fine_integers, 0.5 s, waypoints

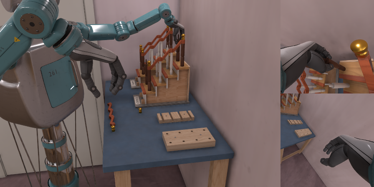R 550 -359 1361, 3 7 -100, 71 70 7, 25, tips 15 27 124, 24 67 126, 7 67 126. L 510 668 1247, 0 4 -100, -47 -88 -4, 17, tips 15 -29 124, 24 -61 125, 7 -62 125. Base. Camera 825 -829 1597, -33 84 -42, 94 35 -4
54990,-35913,136102,12118,28940,1142,2518,1518,2680,12416,2401,6679,12553,665,6716,12559,50979,66762,124726,-30088,7580,92,1738,1478,-2930,12412,2436,-6115,12524,651,-6220,12548,0,0,0

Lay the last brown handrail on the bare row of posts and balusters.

55011,-35905,136094,12118,28940,1143,2535,1520,2691,12416,2359,6707,12508,667,6709,12562,50992,66766,124703,-30098,7583,104,2360,1483,-2678,12413,2438,-6626,12525,653,-6613,12554,-1,7,2
